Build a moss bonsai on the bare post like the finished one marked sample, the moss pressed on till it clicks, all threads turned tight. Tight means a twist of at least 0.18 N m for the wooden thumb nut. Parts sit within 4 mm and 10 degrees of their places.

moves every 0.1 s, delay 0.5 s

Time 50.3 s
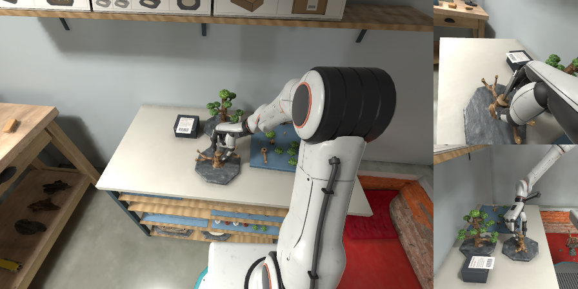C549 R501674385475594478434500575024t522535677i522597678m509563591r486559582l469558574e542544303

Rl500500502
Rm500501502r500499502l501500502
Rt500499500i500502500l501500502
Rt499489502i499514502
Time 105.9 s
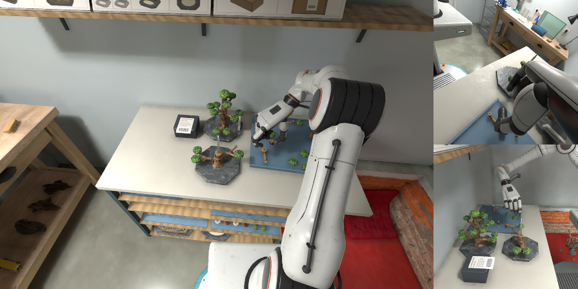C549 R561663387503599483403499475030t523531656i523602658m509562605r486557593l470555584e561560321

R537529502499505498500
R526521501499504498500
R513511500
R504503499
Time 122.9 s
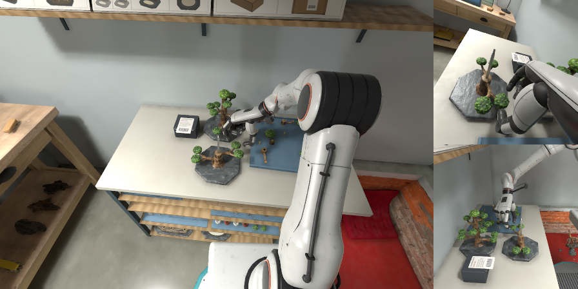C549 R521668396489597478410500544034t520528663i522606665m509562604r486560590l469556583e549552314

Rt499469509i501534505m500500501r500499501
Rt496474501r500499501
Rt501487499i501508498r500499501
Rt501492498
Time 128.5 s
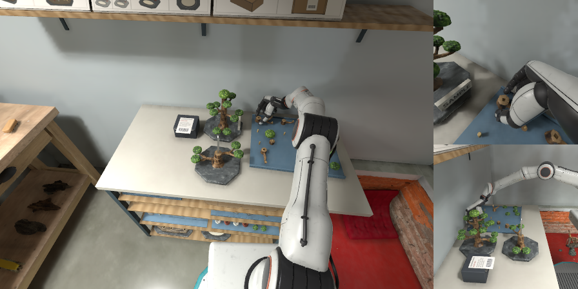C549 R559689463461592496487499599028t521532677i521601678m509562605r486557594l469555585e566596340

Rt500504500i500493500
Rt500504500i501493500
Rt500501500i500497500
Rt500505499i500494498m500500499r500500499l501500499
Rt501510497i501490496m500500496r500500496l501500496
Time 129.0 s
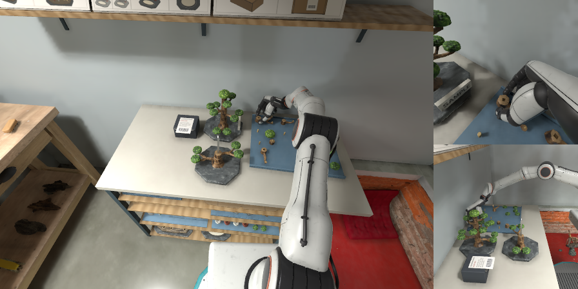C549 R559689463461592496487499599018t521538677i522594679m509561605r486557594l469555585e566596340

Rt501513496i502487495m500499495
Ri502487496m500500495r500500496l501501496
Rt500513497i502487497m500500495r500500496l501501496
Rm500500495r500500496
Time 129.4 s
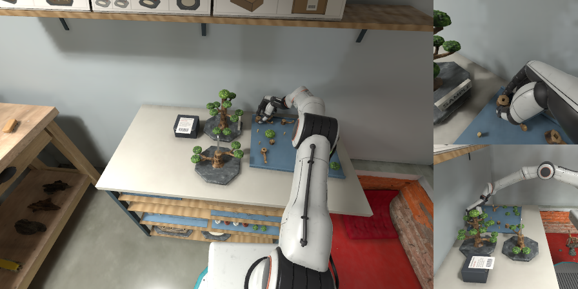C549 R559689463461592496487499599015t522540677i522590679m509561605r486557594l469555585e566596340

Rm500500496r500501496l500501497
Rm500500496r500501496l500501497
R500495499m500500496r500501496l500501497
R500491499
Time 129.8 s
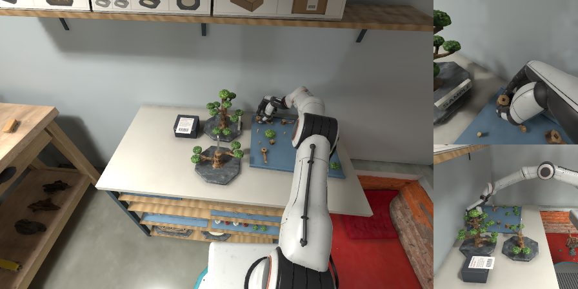C549 R559689463461592496487499599013t522541676i522589678m509562600r486557589l470556580e566596340

R500485499m500501496r499501497l500501497
R499479498
R498469496500504500500
R496460494500510500500m500501498r500502499l500501499
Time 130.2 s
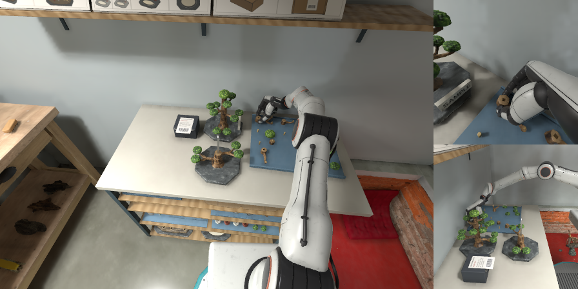C549 R559689463461592496487499599013t522542676i522589678m509562595r486557584l470557576e566596340

R494453490500515499500
R492451487500518499500
R491448486499520499500r499502499
R491448486499520499500
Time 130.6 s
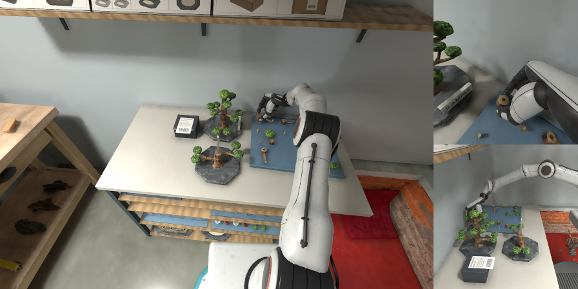C549 R559682462461592496488499599013t522542676i522589678m509563590r486558581l469559573e565589338

R491452488499518499500
R491457488499516499500
R491462488498514498500
R491465486498514498500
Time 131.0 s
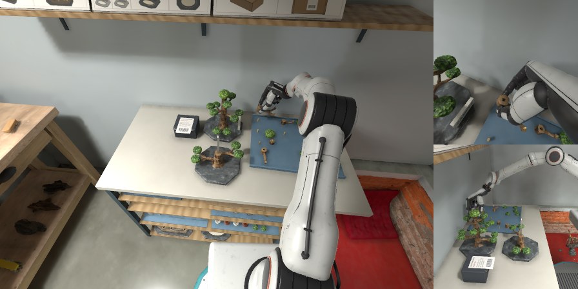C549 R556662459461592507513498599014t522542676i522589678m509564589r486560580l469559572e557565326

R489469484499513499500
R487472482499513499500
R485476480498513499500
R483479477498513499500
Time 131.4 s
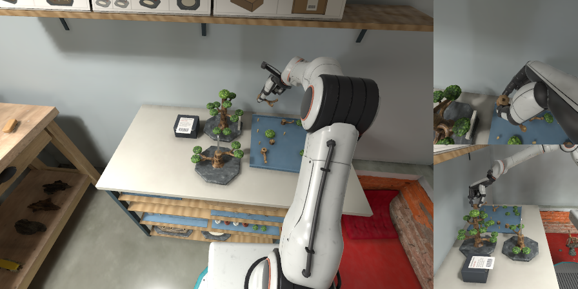C549 R553642454465592517539498592014t522542676i522589678m509564589r485561580l469560572e550551313

R481483473498513499500
R478486469498515499500
R474490464498517499500
R470495459498519499500
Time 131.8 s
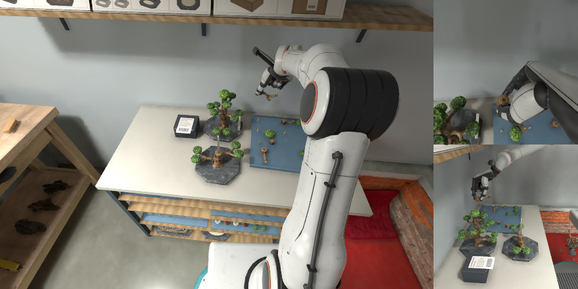C549 R548630447469592523558499582014t522542676i522589678m509564589r485561580l469560572e544543302

R466498453498522500500
R463499450498523500500
R463500450498523499500
R462503448497524500500
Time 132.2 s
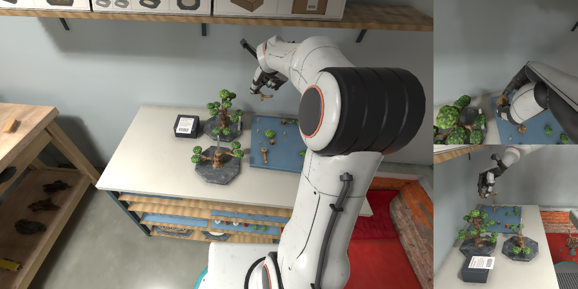C549 R540623435475593528574499567014t522542676i522589678m509564589r485561580l469560572e539538290

R461506448497525500500
R462509449497525500500
R464514453497523500500
R467519456497522501500
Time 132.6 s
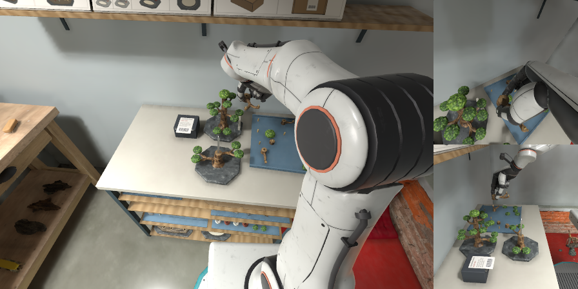C549 R526622415485593535592500539014t522542676i522589678m509564589r485561580l469560572e534535280

R474519465497518501500
R482515476497513501500
R491509487498507501500
hold
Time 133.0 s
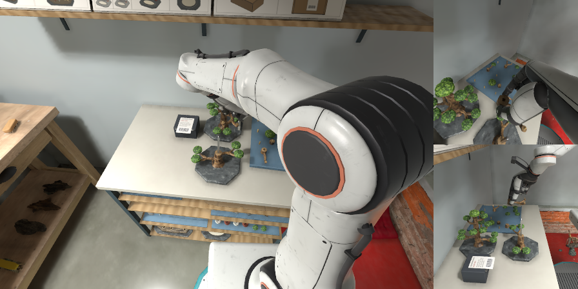C549 R511624393499593537600500503014t522542676i522589678m509564589r485561580l469560572e528535280

hold
hold
R501500499499500501500
hold
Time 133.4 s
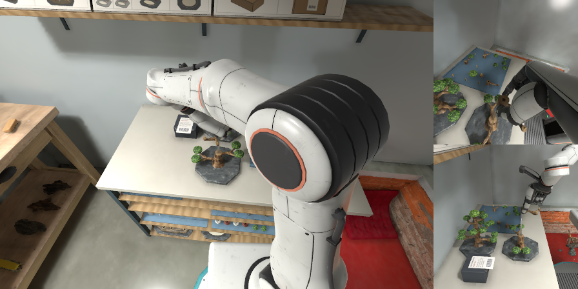C549 R501632379508593535598500478014t522542676i522589678m509564589r485561580l469560572e523537283

R501499501
R500499505499499500500
R500499509
R501499512499498500500
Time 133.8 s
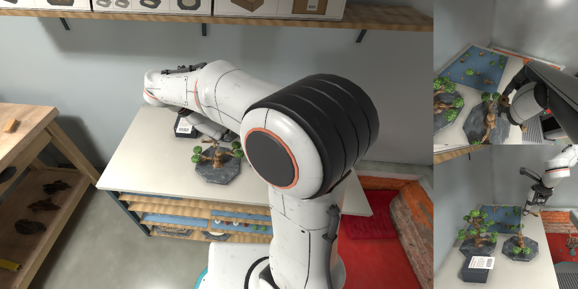C549 R501632379507594534598501478014t522542676i522589678m509564589r485561580l469560572e522537283

R501501510
R501505504
R501509500
R501512499
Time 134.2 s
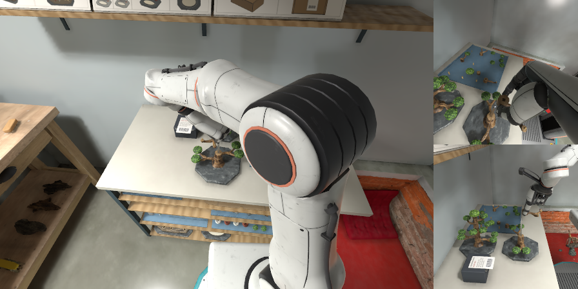C549 R501632380507594533598501479014t522542676i522589678m509564589r485561580l469560572e522538285

R501512498
R501509499
R501508499
R502510499t502512497
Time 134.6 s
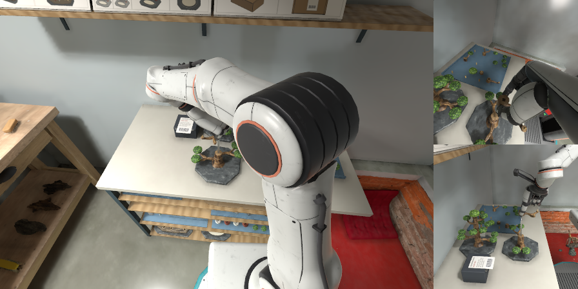C549 R501634384506594532598500480014t522542676i522589678m509564589r485561580l469560572e520539288

R502510499
R501509499
R501506499
R501503499
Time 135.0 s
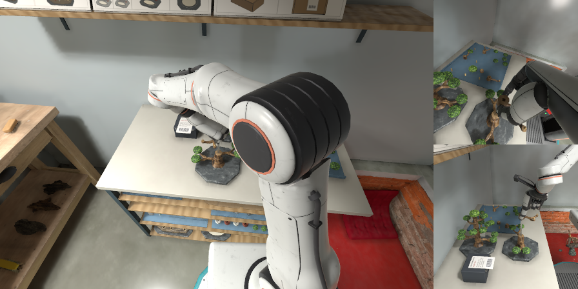C549 R500639384506594532598500480014t522542676i522589678m509564589r485561580l469560572e519540289

hold
hold
hold
hold
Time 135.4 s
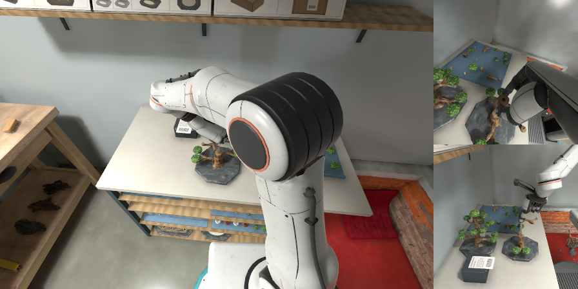C549 R501644384506594532598500480014t522542676i522589678m509564589r485561580l469560572e518541290

hold
R502499499
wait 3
R501515499
R501532499t500513497
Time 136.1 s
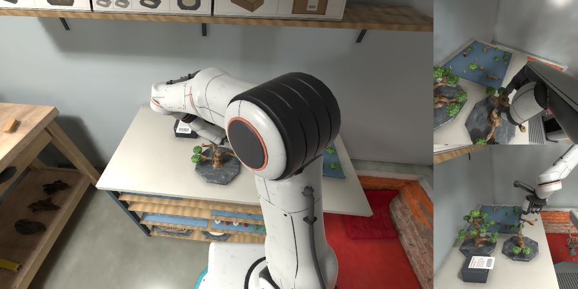C549 R501644384506594532598500480014t523541676i522589678m509564589r485561580l469560572e519540290

R502539499
R502535499
R501529499
R501521499
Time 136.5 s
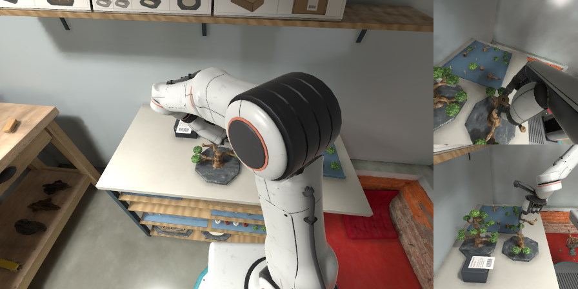C549 R501647384506594532598501480014t523541676i522589678m509564589r485561580l469560572e518541291

R501513499
R501507499
R501502499500500500500
hold
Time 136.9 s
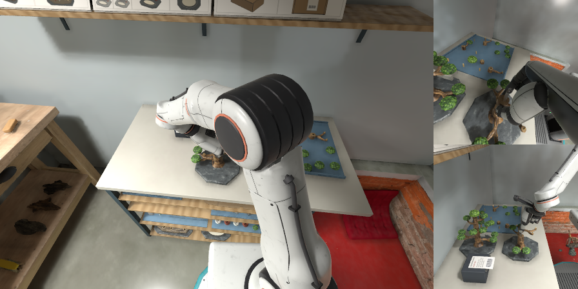C549 R501663384507594532598500480014t522542676i522589678m509564589r485561580l469560572e514545297

hold
hold
Rt500506498i501493498
Rt500499500i500499500
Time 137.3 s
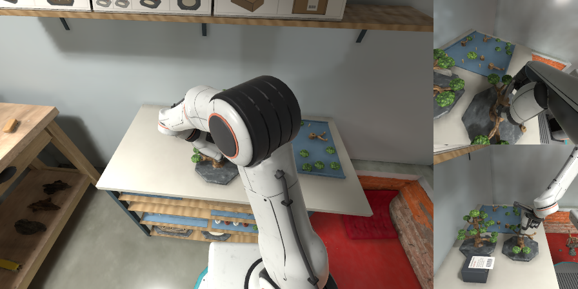C549 R501667384507594532598500480014t522541676i522589678m509564589r485561580l469560572e512546299

Ri500501500
Rt500499500i500502500
Rt500499500i500502500
Rt500498500i500503500
Rt500496500i500505500m500499506r500497504l501497503
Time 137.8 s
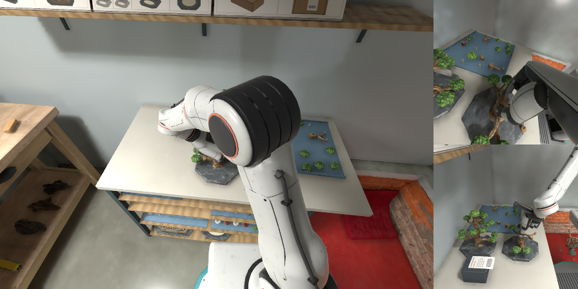C549 R501667384507594532598500480014t522541676i522589678m509564589r485561580l469560572e512546298

Rt500497500r501496505l500498504
Rt500499500m500498511r500499507l501497508
Rm500499506r500499505l501499504
Rl502497505
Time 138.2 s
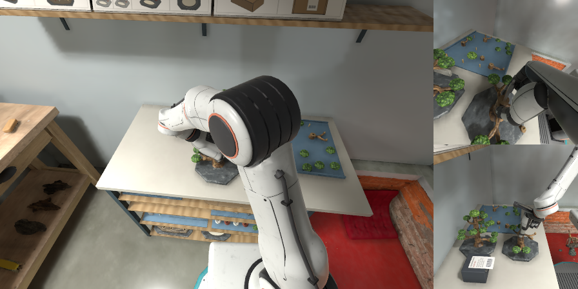C549 R501667384507594532598500480018t522539677i522592679m509564589r485561580l469560572e512546299

Rm499500503r500500503l501499504
Rr500500503
Rm500500503r500500503
Rm500500503r500500503l500501502
